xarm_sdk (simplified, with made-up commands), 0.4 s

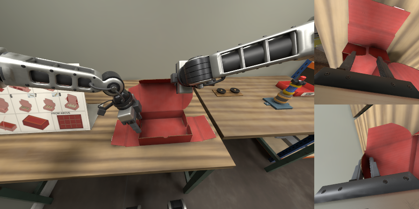R 532 -147 191, 81 -3 -59, -59 3 -81, 19. L 413 38 65, 0 -27 -96, 100 -3 1, 62. Base. Head -6 42. Camera 122 -9 429, 74 -8 -67, -11 -99 0
right.set_servo_cartesian([531.8, -146.6, 191.4, -125.9, 0.2, -92.2])
right.set_gripper_position(144)
left.set_servo_cartesian([412.7, 38.4, 64.8, 179.3, 15.4, 88.0])
left.set_gripper_position(477)
base.move(0.0, 0.0, 0.0)
head.move(-6.5, 41.9)

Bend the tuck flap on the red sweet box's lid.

right.set_servo_cartesian([530.2, -146.8, 194.0, -128.0, 0.1, -92.3])
right.set_gripper_position(267)
left.set_servo_cartesian([411.9, 40.1, 56.7, 180.1, 14.8, 88.2])
left.set_gripper_position(482)
head.move(-6.4, 41.9)
